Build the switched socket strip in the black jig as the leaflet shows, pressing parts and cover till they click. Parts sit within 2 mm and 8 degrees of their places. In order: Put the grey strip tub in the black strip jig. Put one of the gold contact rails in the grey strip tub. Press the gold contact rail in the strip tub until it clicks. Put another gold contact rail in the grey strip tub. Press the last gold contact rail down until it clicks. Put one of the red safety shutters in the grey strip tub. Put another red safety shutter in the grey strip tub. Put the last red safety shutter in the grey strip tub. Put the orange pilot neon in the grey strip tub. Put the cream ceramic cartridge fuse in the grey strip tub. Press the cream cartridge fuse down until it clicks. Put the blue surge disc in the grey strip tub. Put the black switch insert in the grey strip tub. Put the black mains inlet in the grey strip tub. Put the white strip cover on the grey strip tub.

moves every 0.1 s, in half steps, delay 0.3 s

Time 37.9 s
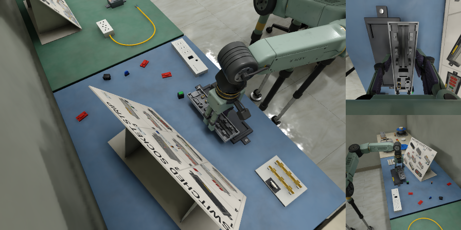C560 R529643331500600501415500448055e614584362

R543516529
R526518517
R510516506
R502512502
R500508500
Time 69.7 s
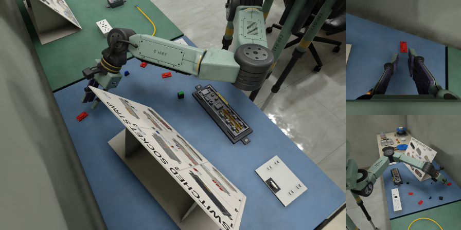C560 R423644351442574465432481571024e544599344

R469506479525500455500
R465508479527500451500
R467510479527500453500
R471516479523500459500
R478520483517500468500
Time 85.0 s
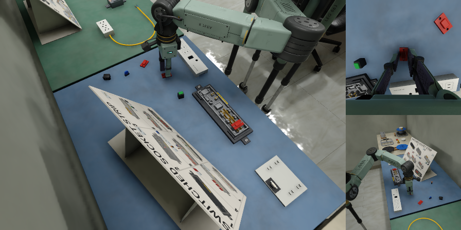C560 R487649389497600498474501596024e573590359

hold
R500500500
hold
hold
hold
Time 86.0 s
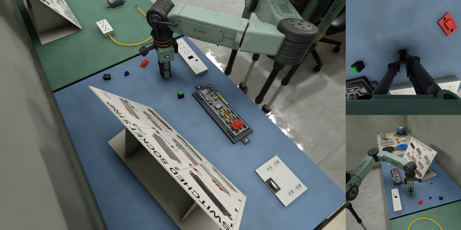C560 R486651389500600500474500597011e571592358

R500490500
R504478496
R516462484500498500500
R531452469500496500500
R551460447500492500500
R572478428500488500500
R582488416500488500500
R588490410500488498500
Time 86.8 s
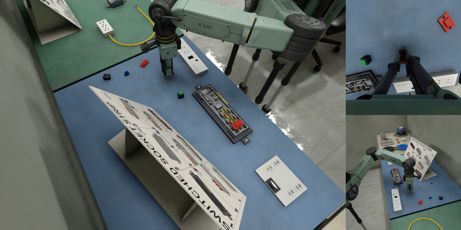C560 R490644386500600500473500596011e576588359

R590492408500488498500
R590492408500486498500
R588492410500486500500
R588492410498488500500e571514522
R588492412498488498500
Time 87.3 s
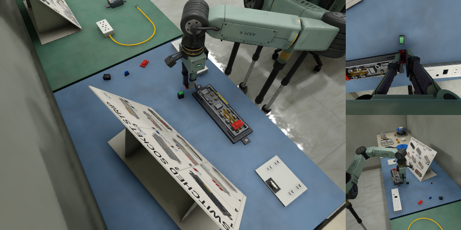C560 R511640364500600501462499593011e601589361

R584494416500488498500
R568500430500490498500
R551508447498492500500
R531514469
R512514486
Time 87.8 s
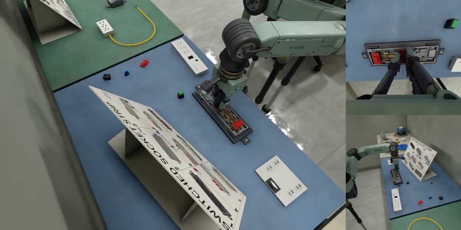C560 R534638341500600501452499588011e620592367

R502510496500500498500
hold
hold
hold
hold
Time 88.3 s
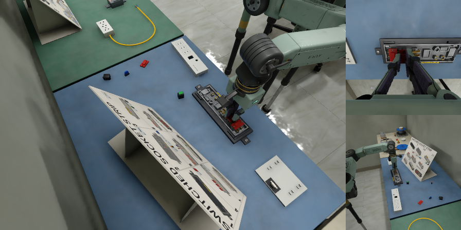C560 R542640333500600500449500586011e624594368

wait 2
R500502502500498500500
hold
R500504502
R500504502
R500506502
R500506500
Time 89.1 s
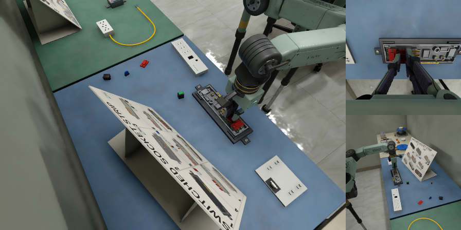C560 R541641334500600500448500585011e623594368

R500508500
R500508500
R500508500
R500506498
R500504498
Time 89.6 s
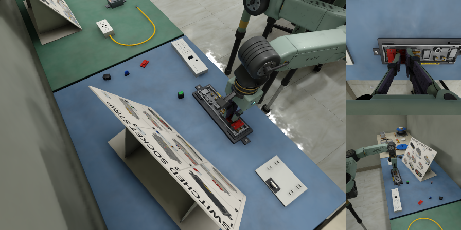C560 R541643334500600500448500585011e624595368

R500502500
hold
hold
R500502500500500500510
hold
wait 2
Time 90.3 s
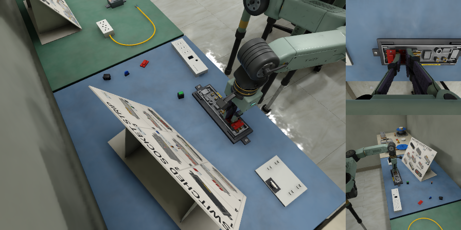C560 R541643334500600500448500585011e624595368

hold
hold
R500496500
R500486500
R494476508500498502500
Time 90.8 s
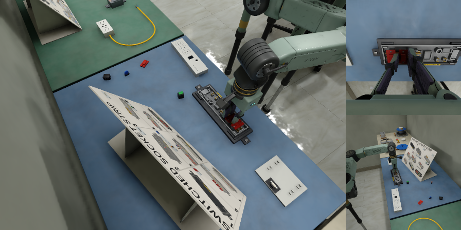C560 R541644334500600500448500585021e624595368

R483470520498496506500
R465478539498492510503
R446492561496488514500
R432502576496484518500
R424506588495482520500
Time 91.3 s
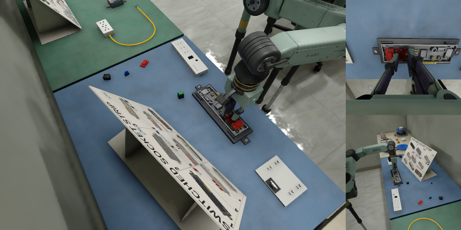C560 R540639336498600500447499585021e624593369

R420506594497482522500
R422506592497482522500e476510485
R417506596497482524500e468506483
R418508594497482524500e460500481
R418506594499482524500
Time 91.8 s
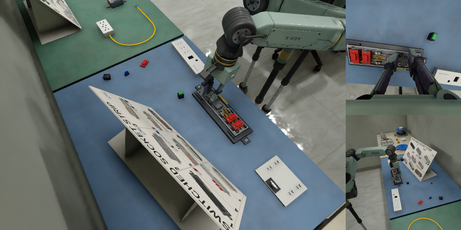C560 R523639355484598494436494577024e622593368

R417506596501482524500
R420508594501482524500
R418508594499484526500
R418508594501484526500
R420506592501484524500
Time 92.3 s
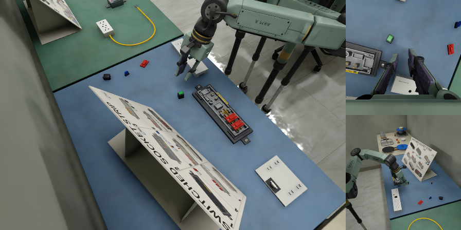C560 R502641380466593488427481565024e609592363

R426506584501486522500
R436506574501488522500
R451504557504490518500
R469502533
R486500514500498504500
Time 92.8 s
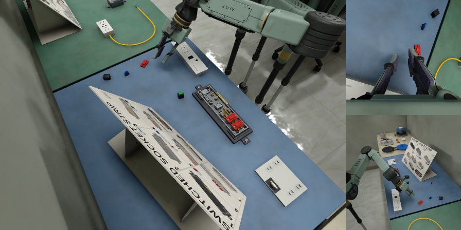C560 R481643404449584482423465554024e583587359

hold
hold
hold
hold
hold
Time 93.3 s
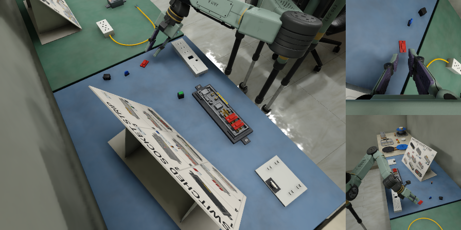C560 R474643412443580480424458550024e571587360

R498500498502500496500
R494502496504500490500
R486504492509500478500
R478508487513500462500
R468510481517500448500
R463514479520500440500
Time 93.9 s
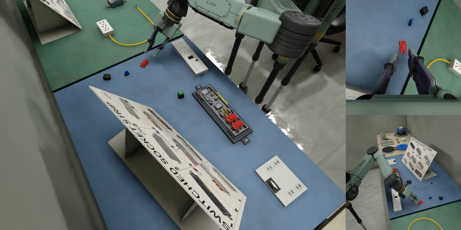C560 R473644411447583482422461549024e571587360

R466520483519500444500
R474524487517500456500
R484524490511500472500
R492520494504500486500
R496514498500500494500
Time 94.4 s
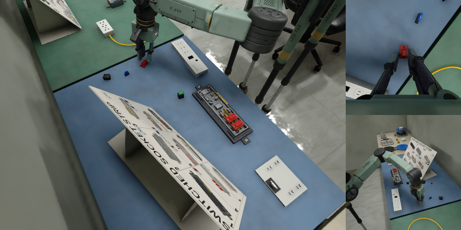C560 R465647407490599497411492545024e552587364

R498508500498500500476
R500502500
hold
hold
hold
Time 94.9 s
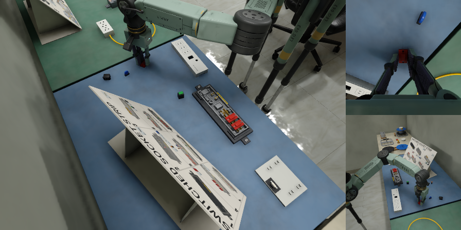C560 R463651406500600500411500545020e545590366

hold
hold
hold
hold
hold
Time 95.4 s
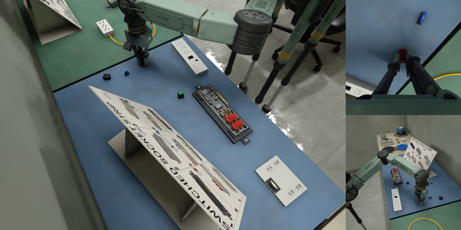C560 R463651406499600500411499545011e545590366

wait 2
R500490498
R504476496
R518460482500504500500e524490493
R539452467500508498500
R565462444502514498500
R586478424500518500500
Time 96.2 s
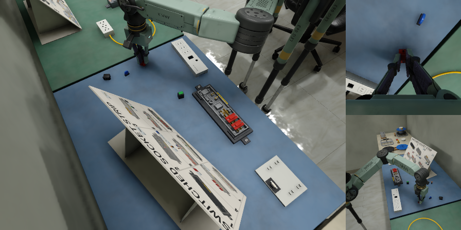C560 R464648405499600500411499546011e545589366

R598490413500520500500
R600492411500522498500
R600494411500522498500
R600494413500522498500e612524493
R602494411500522498500
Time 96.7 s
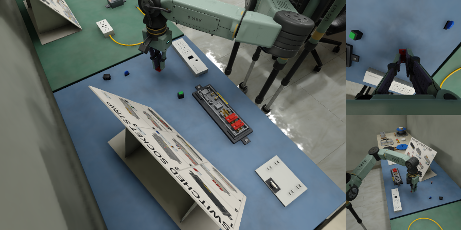C560 R484641388499600500419499558011e567587360

R600494411500522498500
R600494411500522498500e602506519
R600494411500520498500e599486529
R598492413500520498500e587490530
R594494416498520500500
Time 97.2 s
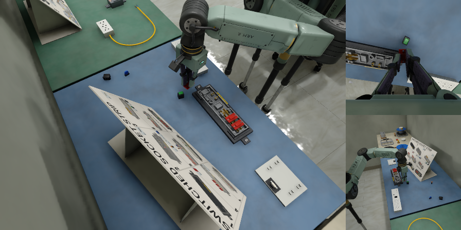C560 R510639364499600501432499573011e597593359

R584500426498518500500e561506526
R563508446500514498500e543484525
R539514467500508498500e526480519
R514514486
R502510496498502500500
